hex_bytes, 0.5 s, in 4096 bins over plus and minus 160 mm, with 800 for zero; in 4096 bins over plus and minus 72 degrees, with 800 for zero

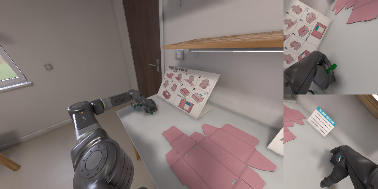R 406 323 -235, 7 100 5, 77 -9 63, 96, tips 15 -11 123, 24 104 125, 6 104 126, -10 40 66, -22 39 60. L 5 494 577, -1 98 21, -100 0 -7, 0, tips 18 -35 106, 19 -55 107, 7 -45 64, -10 -42 57, -22 -41 52. Base. Head 65 26. Camera 1294, -7 49 87, 99 14 0

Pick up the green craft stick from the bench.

8008008008008008000008008008008008008008008008008008008008008008007CF805735800800800FFF7F97FE8397F27F182F7F380C88580582586E808819868800800800800800
